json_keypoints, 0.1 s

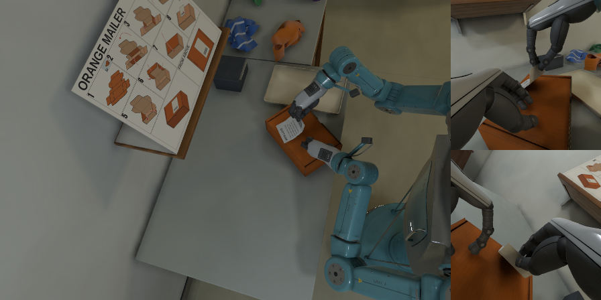R 531 -215 927, 21 20 -96, 70 65 29, 0, tips 16 40 124, 20 52 125, 4 50 125. L 462 -159 874, 19 -59 -79, -97 -1 -22, 20, tips 12 -27 124, 21 -63 125, 4 -62 125. Base. Camera 437 335 1906, 28 -35 -89, -94 -28 -18
{"right": {"points": [505.2, -238.8, 1041.4, 523.5, -221.6, 923.6, 537.6, -208.7, 929.4], "thumb": [15.6, 40.5, 123.9], "index": [20.3, 51.8, 124.9], "middle": [4.0, 50.1, 125.0]}, "left": {"points": [439.9, -88.0, 968.2, 442.8, -158.9, 869.4, 482.0, -158.5, 878.4], "thumb": [12.0, -27.5, 124.3], "index": [20.6, -62.9, 125.1], "middle": [3.9, -62.3, 125.0]}, "base": [0.0, 0.0, 0.000]}

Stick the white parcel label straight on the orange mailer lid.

{"right": {"points": [493.6, -248.6, 1044.7, 522.7, -221.2, 931.1, 535.5, -208.2, 939.3], "thumb": [17.3, 51.5, 119.8], "index": [20.2, 45.4, 121.8], "middle": [4.4, 46.0, 122.9]}, "left": {"points": [438.5, -90.0, 961.3, 439.6, -159.3, 861.0, 481.3, -159.0, 870.4], "thumb": [10.0, -25.5, 124.3], "index": [20.6, -63.2, 125.2], "middle": [4.0, -62.4, 125.0]}}
